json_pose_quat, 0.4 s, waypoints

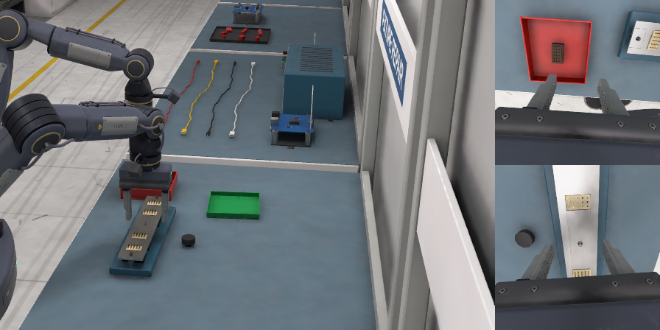R 488 -28 70, 0 0 -100, -98 19 0, 70. L 478 229 127, 0 0 -100, -21 -98 0, 60. Camera 470 -1727 886, 13 92 -38, 99 -13 3
{"right": {"position": [0.488, -0.028, 0.070], "rotation": [0.001, 0.638, -0.770, 0.001], "gripper": 0.070}, "left": {"position": [0.478, 0.229, 0.127], "rotation": [0.001, 0.994, -0.107, -0.001], "gripper": 0.060}}

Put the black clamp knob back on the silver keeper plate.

{"right": {"position": [0.526, -0.037, 0.083], "rotation": [0.001, 0.827, -0.562, 0.001], "gripper": 0.048}}
